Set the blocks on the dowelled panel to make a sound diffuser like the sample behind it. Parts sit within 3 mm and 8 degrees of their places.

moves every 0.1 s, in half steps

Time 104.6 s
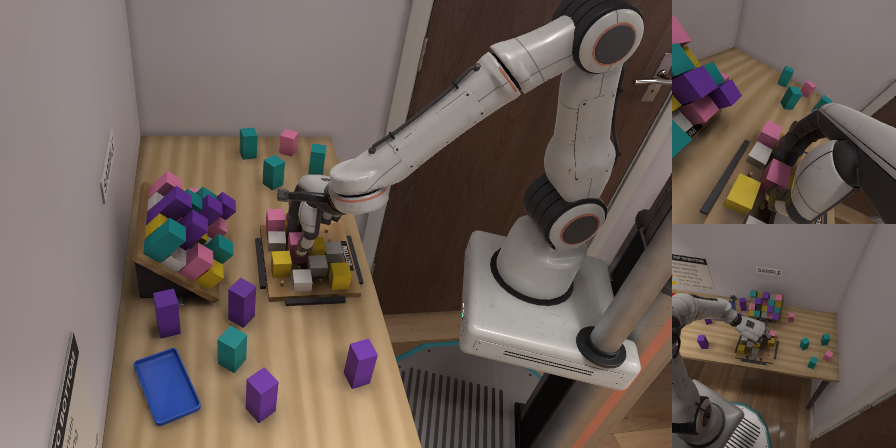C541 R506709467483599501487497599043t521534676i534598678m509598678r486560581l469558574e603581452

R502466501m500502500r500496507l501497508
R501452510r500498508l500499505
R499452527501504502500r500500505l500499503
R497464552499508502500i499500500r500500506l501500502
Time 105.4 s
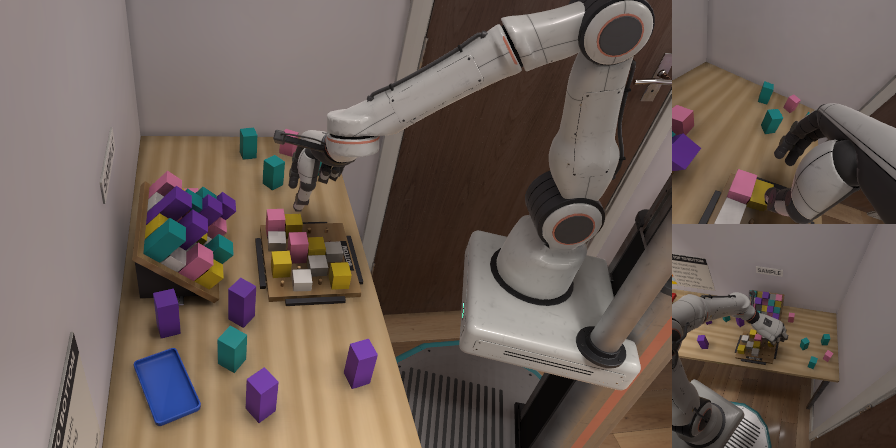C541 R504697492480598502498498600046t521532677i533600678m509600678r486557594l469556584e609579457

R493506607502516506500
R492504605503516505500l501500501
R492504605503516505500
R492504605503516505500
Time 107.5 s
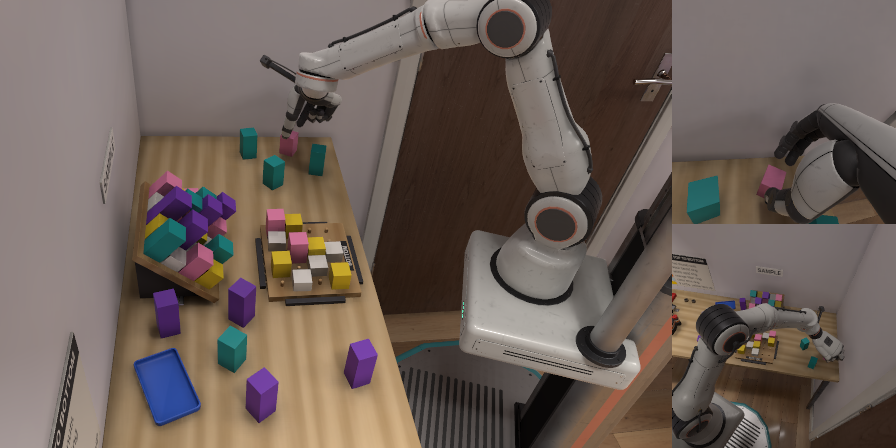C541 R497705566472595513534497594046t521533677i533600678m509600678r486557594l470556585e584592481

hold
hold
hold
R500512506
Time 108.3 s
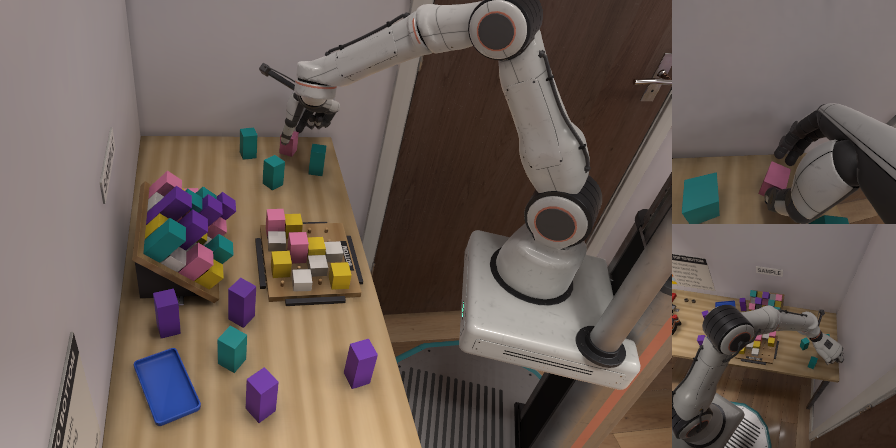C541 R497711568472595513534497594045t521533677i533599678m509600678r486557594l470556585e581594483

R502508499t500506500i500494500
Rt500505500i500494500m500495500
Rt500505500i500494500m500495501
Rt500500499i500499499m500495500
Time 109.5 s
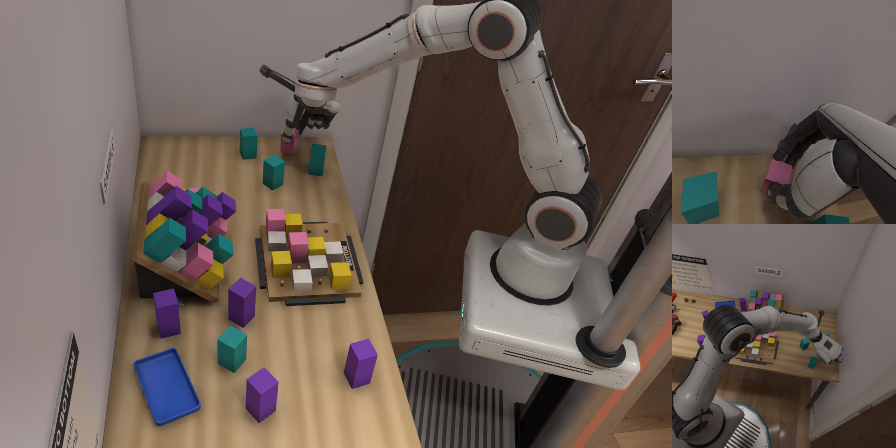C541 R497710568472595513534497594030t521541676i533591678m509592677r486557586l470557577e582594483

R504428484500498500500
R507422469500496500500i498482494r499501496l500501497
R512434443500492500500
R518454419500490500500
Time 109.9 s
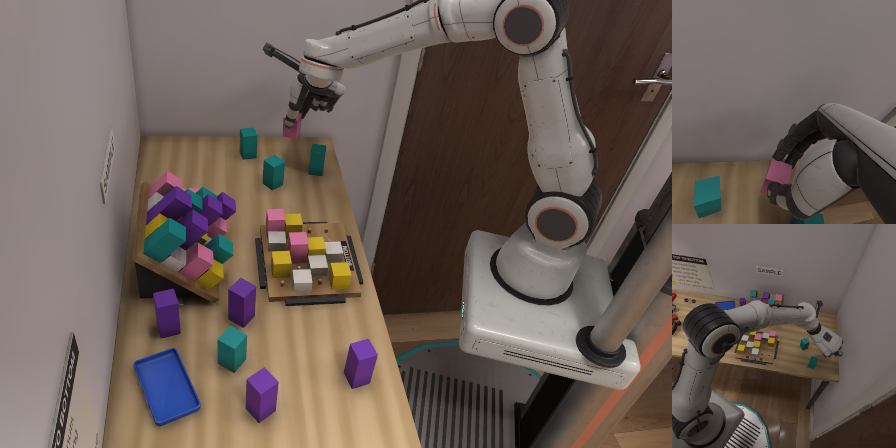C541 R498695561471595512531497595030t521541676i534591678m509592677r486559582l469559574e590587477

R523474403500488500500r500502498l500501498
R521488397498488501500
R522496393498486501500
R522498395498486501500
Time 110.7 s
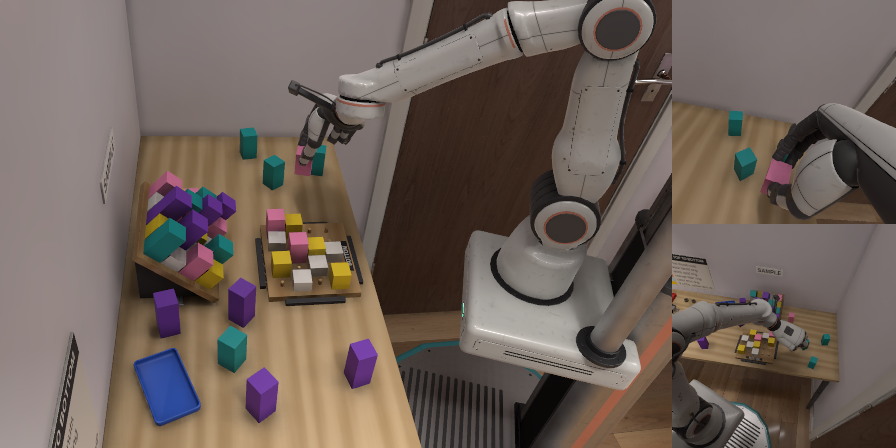C541 R507691516468594507512497599030t521541676i534591678m509592677r486560580l469560572e614578460

R522500395496486499500
R522500393496486501500
R522500393496486501500
R521500396496486499500
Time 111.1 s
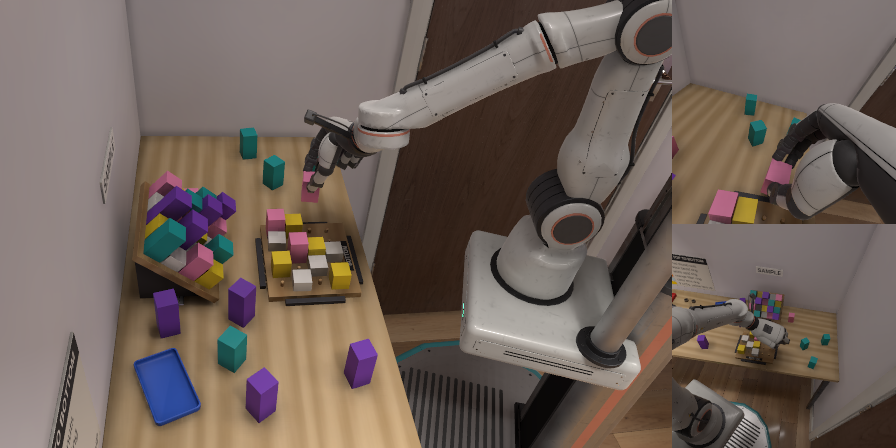C541 R512691492467594504503497600030t521541676i534591678m509592677r486560580l469560572e624577457

R521500397496484499500
R522502395496484499500
R522502395496486499500
R521506396496486499500
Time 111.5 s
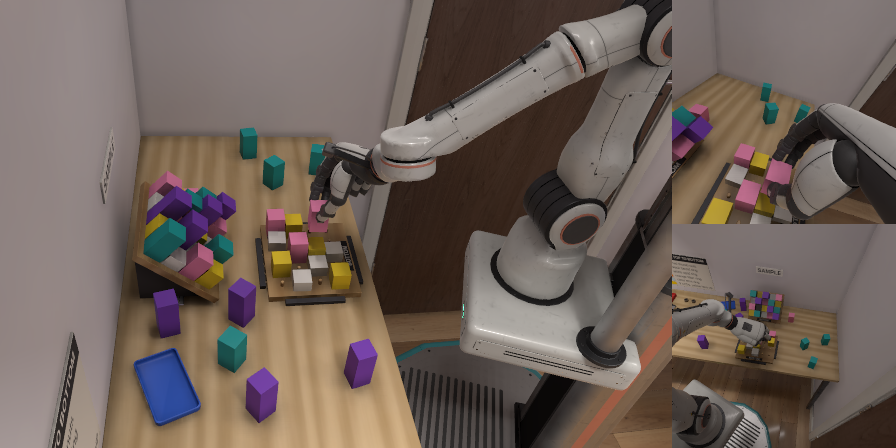C541 R516691469466594500493498600030t521541676i534591678m509592677r486560580l469560572e629577458

R519514404496486499500
R516524417498488499500
R511532448498492499500
R504534476496494499500
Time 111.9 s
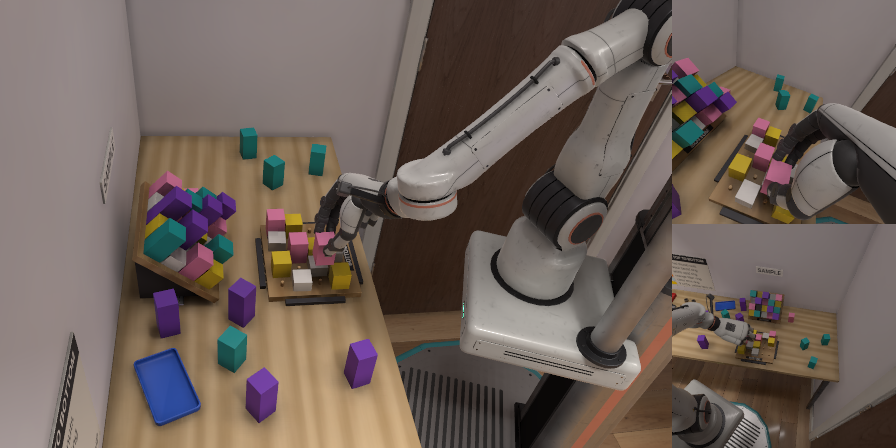C541 R520695452466594497485497599030t521541676i534591678m509592677r486560580l469560572e627577457

R502522493
R502508499
hold
hold
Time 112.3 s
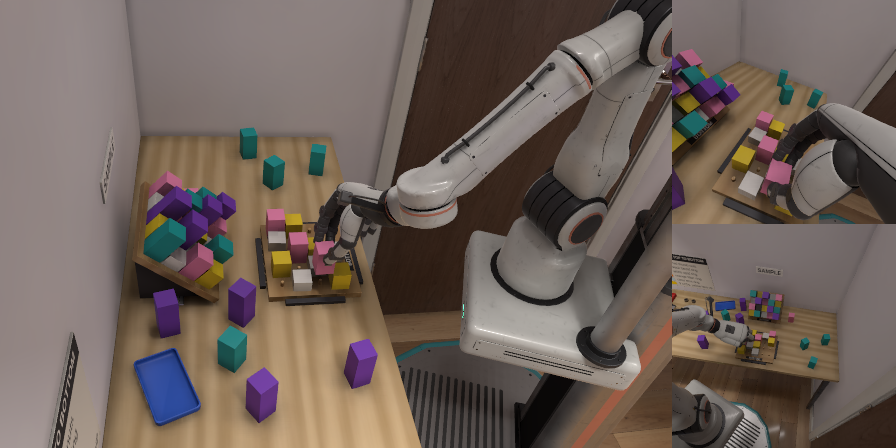C541 R520698451467594495484499599030t521541676i534591678m509592677r486560580l469560572e625577457

hold
hold
R501500504
hold
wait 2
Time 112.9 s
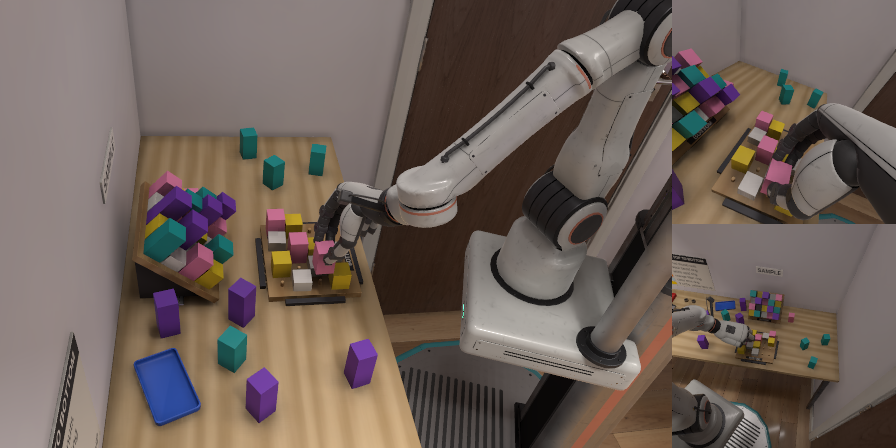C541 R520698451467594495484500599030t521541676i534591678m509592677r486560580l469560572e626577457

R501502502498504501500
R499506502496506501500
R498508501496506501500
R500506500496506501500
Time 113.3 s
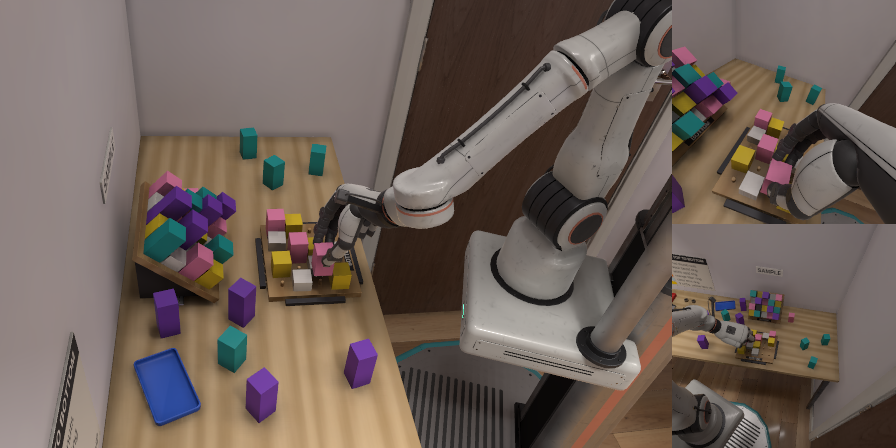C541 R519700451466594494488502599030t521541676i534591678m509592677r486560580l469560572e624577456

R502506499
R501510502t505533489r499501499
R502520501
R505530503
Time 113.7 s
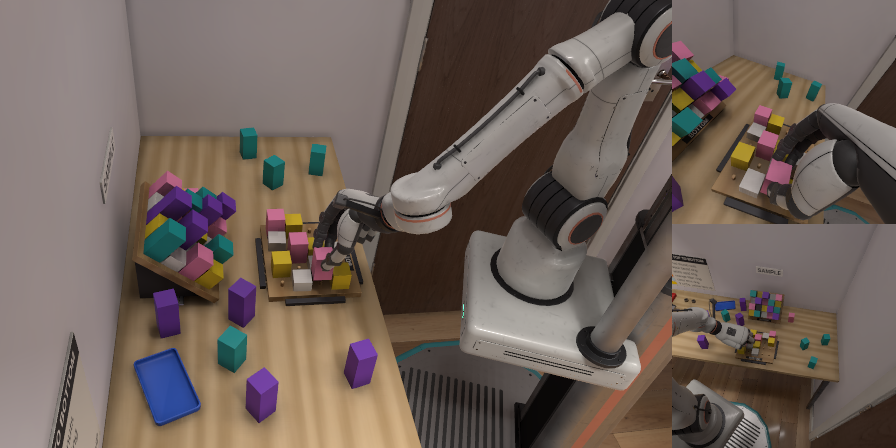C541 R519703451466594494489502599030t521540676i534591678m509592677r485561579l469560572e622578455

R503532503
R503540505t503526492i498487496m499490497
R499536504498500499500t500509498i499496499m500497499
R501526504t499500500i500501500m500501500
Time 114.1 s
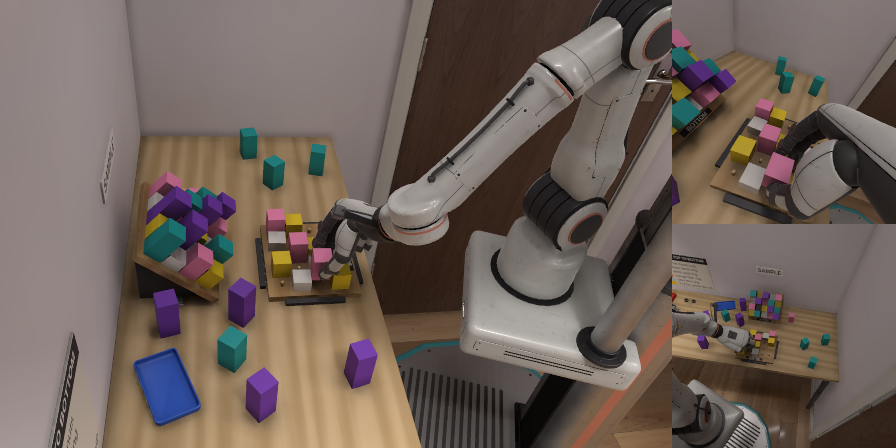C541 R519709451466594493489503599032t523539677i534591678m509592677r485561579l469560572e618578453

R503516503t499500500
hold
hold
hold
Rt500514497i499494499m500497500r500497513l501496511
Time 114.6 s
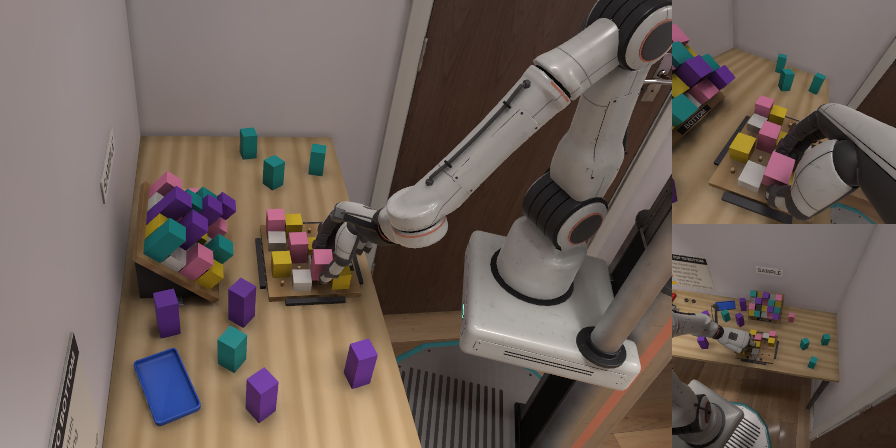C541 R520711451466594493489503599035t522537677i534592678m509593677r485561579l469560572e616578453

Rt501526493i498488497m500492498r500497510l501497509
Rt503536488i497484495m499486495r500500503l501499503
Rt503534489i497483495r500501496l501501497
R501492502m499485494l501501497
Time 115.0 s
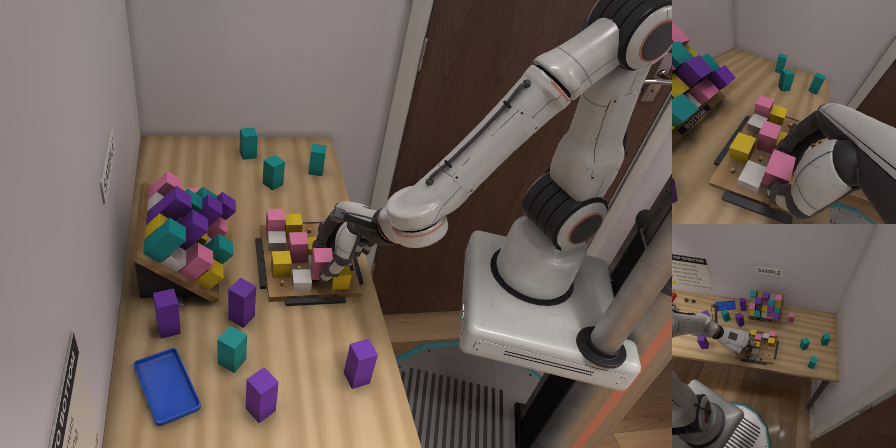C541 R520711451466594493489503599031t522541676i533592678m509593677r486559586l470557578e616578453

R501480502i498482494r500501496l501501497
R500472500r500501496l500501497
R500474500
R501482502r500501497l500501497
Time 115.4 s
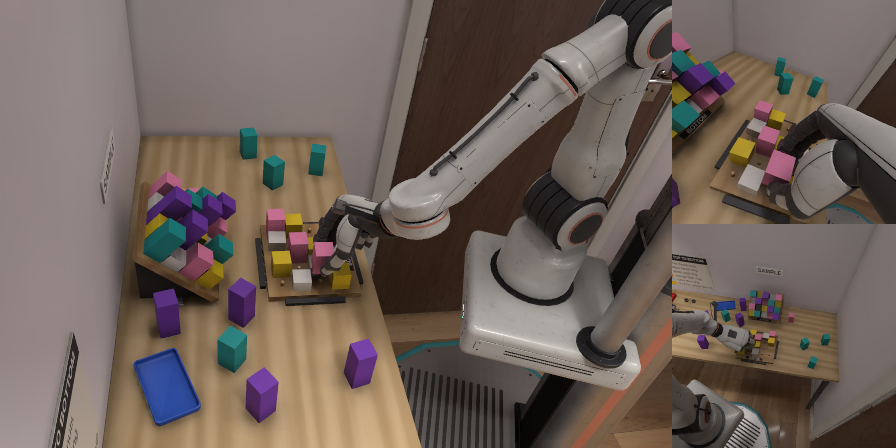C541 R520706451466594493489503599030t522541676i534591678m509593677r486559582l469558574e620578454

R501490502
hold
Rr499501499
hold
R501492498
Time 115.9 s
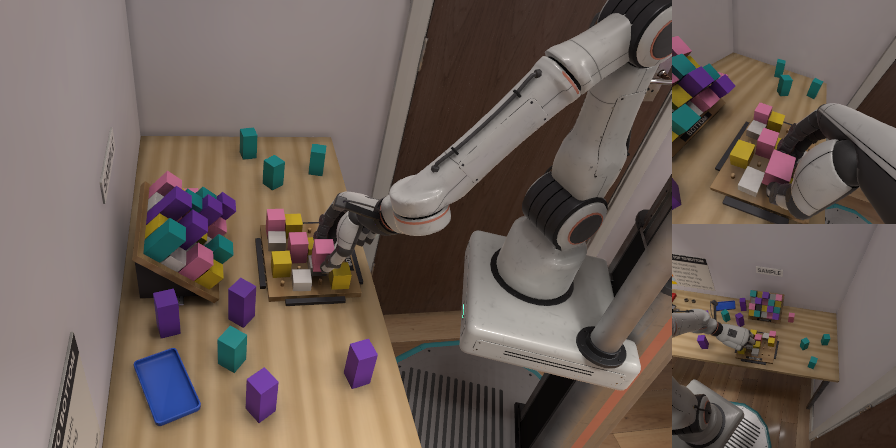C541 R520705451466594493489503599030t522541676i534591678m509593677r485561580l469559572e621578455

R500476494
R499474480499500498500
R495488456498500494500
R491508434496500491500
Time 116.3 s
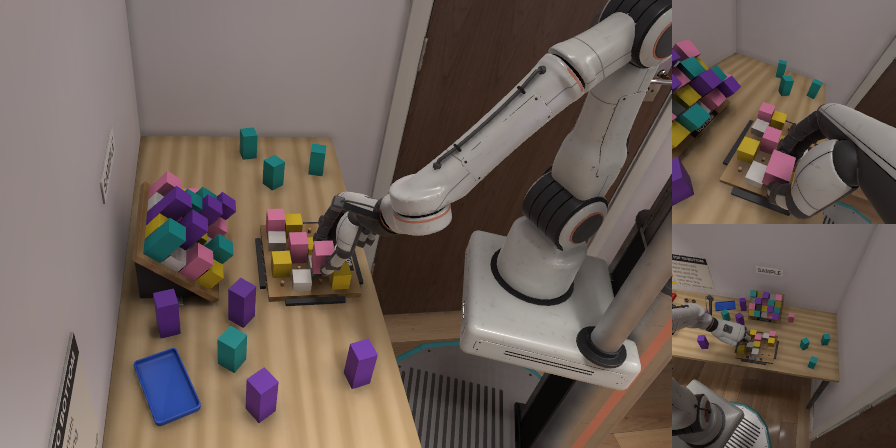C541 R519701444469595493489504599030t522541676i534591678m509593677r485561580l469559572e621578454

R491526418493498489500
R492538411493498489500
R490544412493498489500
R490546422494498491500
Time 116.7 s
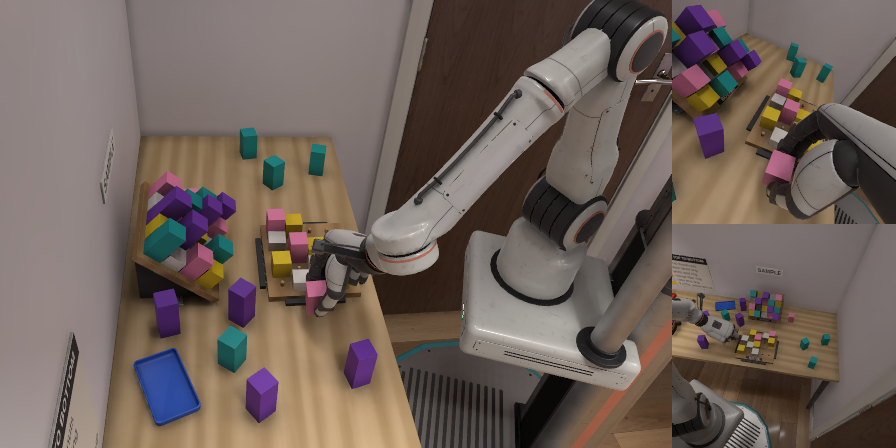C541 R517710425476596489489508599030t522541676i534591678m509593677r485561580l469559572e609580445

R494548436494498491500
R497544457
R499538482495498497500
R501526498
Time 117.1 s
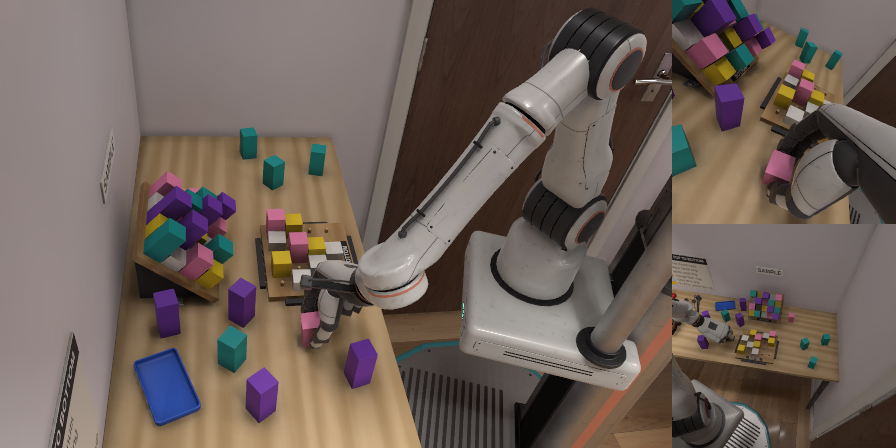C541 R516719417480597487489511599030t522541676i534591678m509593677r485561580l469559572e600584438

R503512503
hold
hold
Rt502525493i498487496m500488496
Rt501508498i499495499m500496499
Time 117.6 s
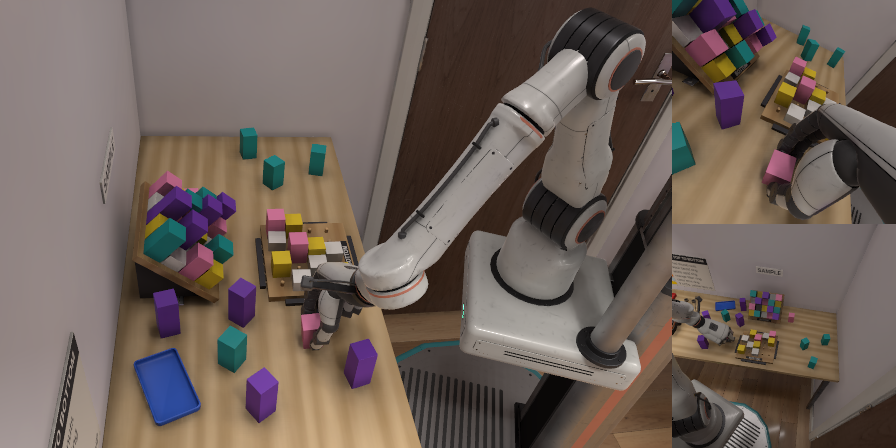C541 R517720417479597486488512599031t522541676i534592678m509593677r485561580l469559572e599584438

Rt500499500i500501500m500501500
Rt500499500i500501500
Rt500499500i500502500m500502500
Rt500498500i500502500m500502500
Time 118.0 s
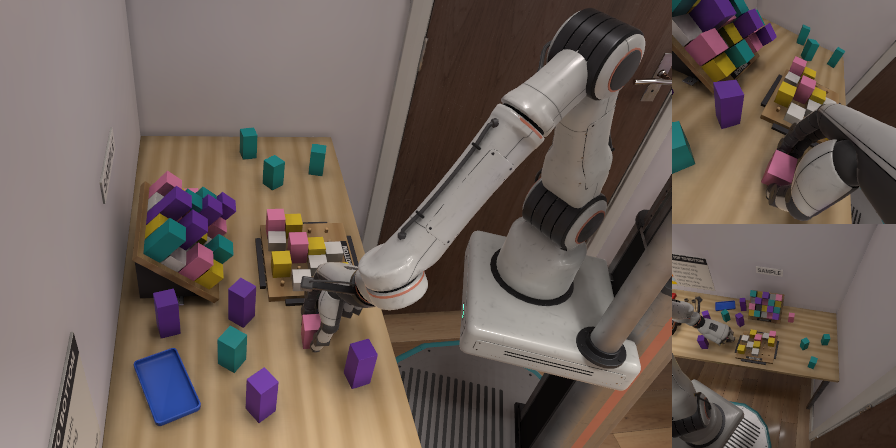C541 R517720417480597486488512599035t522538677i534594678m509595677r485561580l469559572e599584438

Rt500497500i500503500m500503500
Rm500502500
Ri500502500m499500500r500497504l500499502
Rm500499500r501497509l500497508
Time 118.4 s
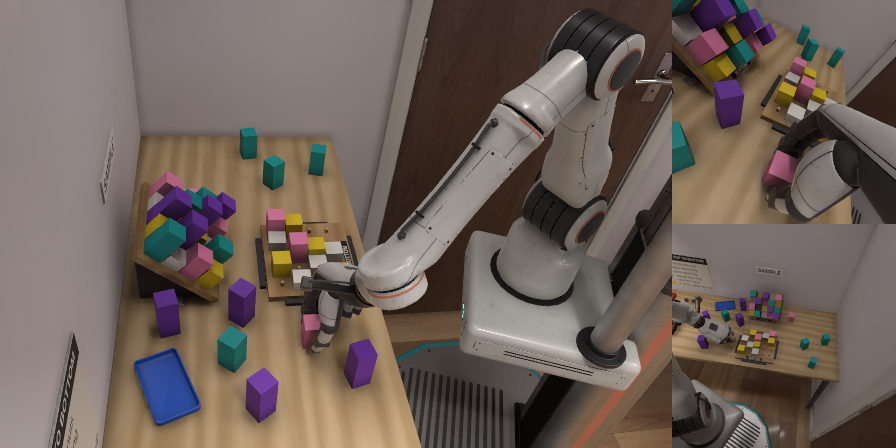C541 R517720417480597486488512599041t522535677i534597678m509598678r485560580l469559573e599584438

R501494502t500498500i500503500m500502500l500498505
R500474500t500497500l501497505
R500448500r500500503l502498504
R501426502t500499500r500500503
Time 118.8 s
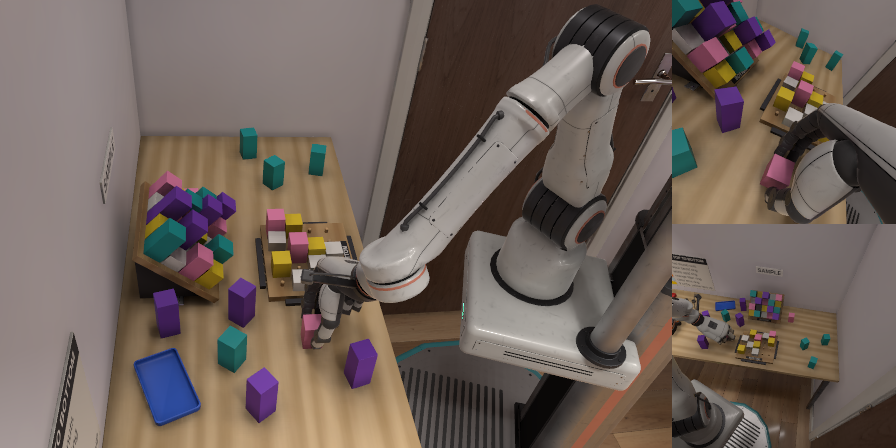C541 R516714417479597486488512599045t521533677i534600678m509600678r486557589l469555580e602582440

R501422502501500498500r500500503l501500503
R498440501508498492500r499500503
R495466497515496486500l500501502
R493492496519494479500
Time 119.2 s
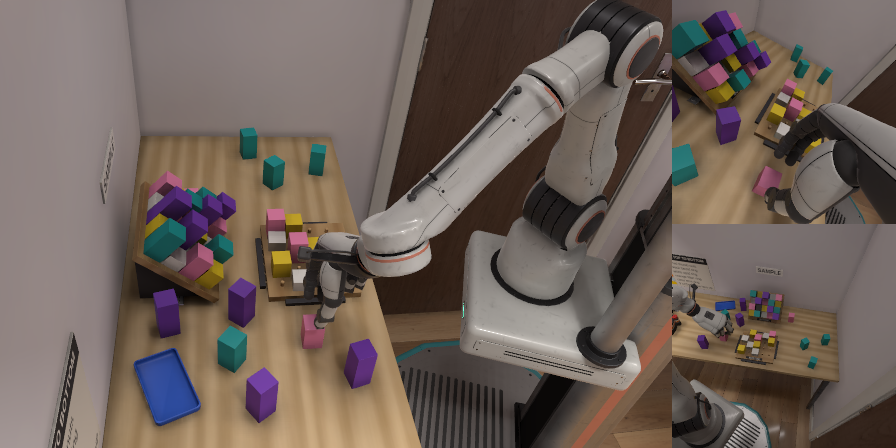C541 R516701417485598491487507599046t521533677i534600678m509600678r486557593l470555584e605581442

R493508496521494476500
R493522498516496481500
R496526501510498489500
R501518502505498497500
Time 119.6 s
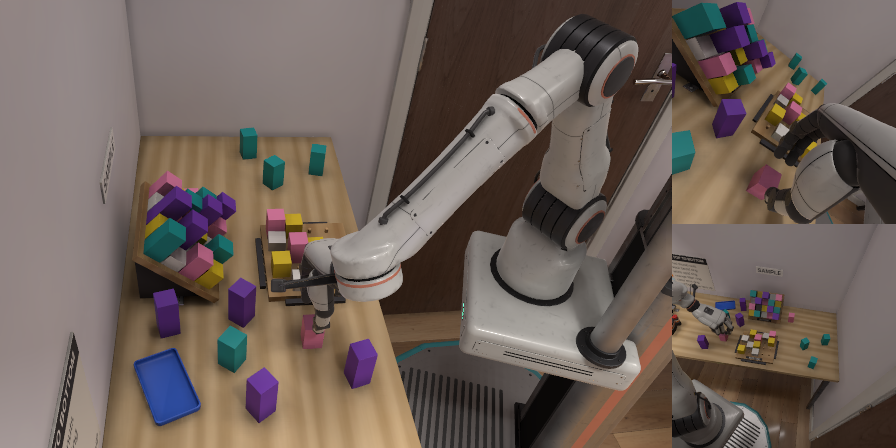C541 R515705417499600503485497599046t521533677i534600678m509600678r485558593l470555584e596586435

hold
R502500501
hold
R501502502
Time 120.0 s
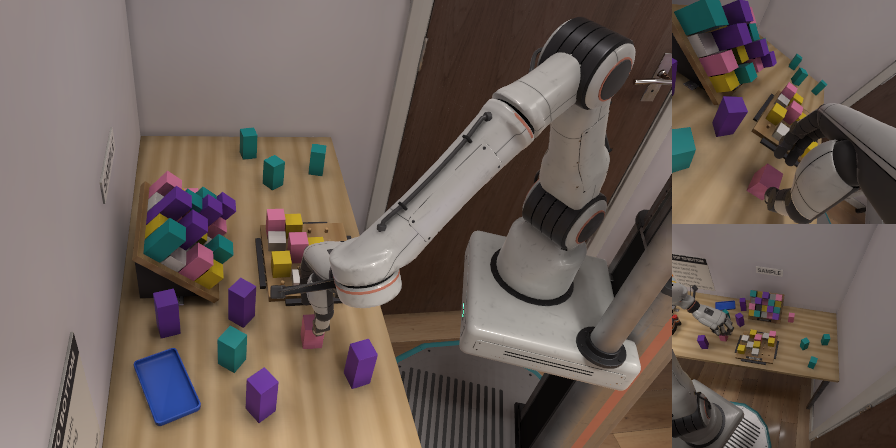C541 R516706417499600503484496599046t521533677i534600678m509600678r485558593l470555584e596586434

R501512502
R501524502
R502528501500502500500
R502524501t500503500i500496500m500498500
